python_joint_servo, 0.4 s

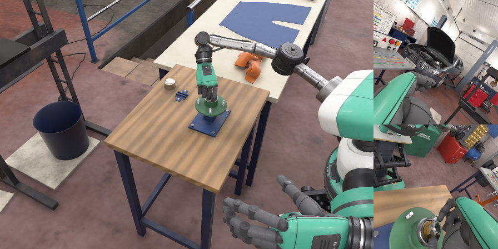R joints 123 37 -97 50 137 -105 -93, 594 -235 979, 1 1 -100, -43 90 0, 19, tips 17 23 107, 17 71 108, 7 44 74, -10 40 66, -21 39 59. L joints 67 77 29 115 82 -88 91, 402 382 1322, 73 -64 -25, -68 -71 -16, 96, tips 15 12 123, 21 -106 124, 4 -106 125, -13 -107 122, -28 -104 102. Torso joints 132. Base. Camera 440 675 1763, 19 -68 -71, -97 -25 -1
right.servo_j([2.155, 0.641, -1.697, 0.878, 2.386, -1.840, -1.622])
right.gripper.move(0.019)
right.move_thumb(0.017, 0.023, 0.107)
right.move_index(0.017, 0.071, 0.108)
right.move_middle(0.007, 0.044, 0.074)
right.move_ring(-0.010, 0.040, 0.066)
right.move_little(-0.021, 0.039, 0.059)
left.servo_j([1.166, 1.343, 0.503, 2.000, 1.436, -1.538, 1.585])
left.gripper.move(0.096)
left.move_thumb(0.015, 0.012, 0.123)
left.move_index(0.021, -0.106, 0.124)
left.move_middle(0.004, -0.106, 0.125)
left.move_ring(-0.013, -0.107, 0.122)
left.move_little(-0.028, -0.104, 0.102)
torso.move(0.132)
base.move(0.000, 0.000, 0.000)

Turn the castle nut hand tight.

right.servo_j([2.155, 0.644, -1.698, 0.879, 2.384, -1.842, -1.618])
right.gripper.move(0.018)
right.move_thumb(0.016, 0.023, 0.107)
right.move_middle(0.007, 0.043, 0.073)
right.move_ring(-0.010, 0.040, 0.065)
